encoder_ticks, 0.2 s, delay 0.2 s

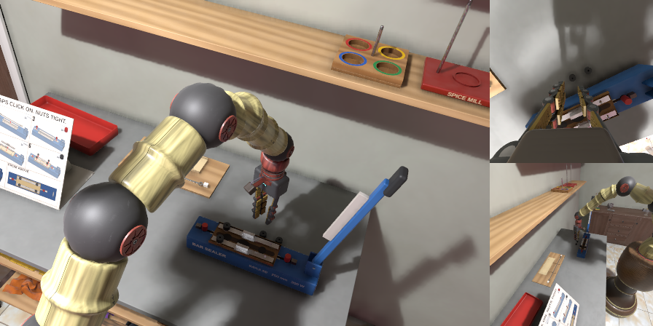R joints 9 35 28 74 0 43 12, 691 -107 109, 1 0 -100, -37 -93 0, 28. Torso joints 258. Base. Camera -121 -322 1081, 69 25 -68, 42 -90 9
2154,2443,2363,2887,2052,2539,2185,28,258,0,0,2048

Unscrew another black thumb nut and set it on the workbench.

2126,2383,2383,2947,2053,2524,2775,33,258,0,0,2048
